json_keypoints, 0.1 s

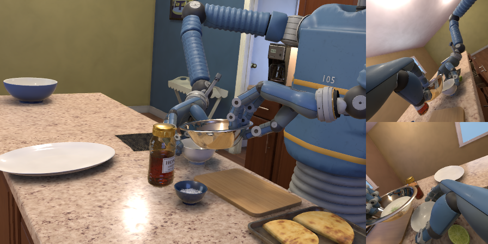R 667 -70 973, 10 82 -56, 99 -12 0, 112, tips 26 -1 198, 42 139 200, 11 135 199, -19 69 90. L 634 122 1074, 37 -52 -77, -34 69 -63, 0, tips 27 -60 197, 37 -85 200, 7 -85 200, -21 -97 194. Camera 1380 940 1352, -53 -81 -24, -84 53 7
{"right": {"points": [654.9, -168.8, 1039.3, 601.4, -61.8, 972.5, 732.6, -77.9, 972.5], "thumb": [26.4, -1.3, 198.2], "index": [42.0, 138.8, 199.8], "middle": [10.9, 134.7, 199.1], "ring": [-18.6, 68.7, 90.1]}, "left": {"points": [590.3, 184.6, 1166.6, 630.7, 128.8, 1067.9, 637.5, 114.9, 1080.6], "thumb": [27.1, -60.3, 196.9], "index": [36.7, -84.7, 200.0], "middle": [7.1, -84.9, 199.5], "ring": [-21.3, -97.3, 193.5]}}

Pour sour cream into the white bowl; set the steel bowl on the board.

{"right": {"points": [654.8, -169.3, 1039.7, 608.7, -63.2, 973.0, 725.1, -77.5, 972.9], "thumb": [27.1, 6.8, 199.4], "index": [41.8, 135.1, 199.8], "middle": [10.9, 129.4, 198.6], "ring": [-18.6, 68.8, 90.2]}, "left": {"points": [587.6, 153.0, 1186.7, 630.1, 111.7, 1081.9, 636.3, 96.0, 1092.6], "thumb": [26.9, -86.2, 187.0], "index": [36.3, -64.1, 191.2], "middle": [7.5, -77.1, 195.3], "ring": [-21.0, -94.5, 192.1]}}
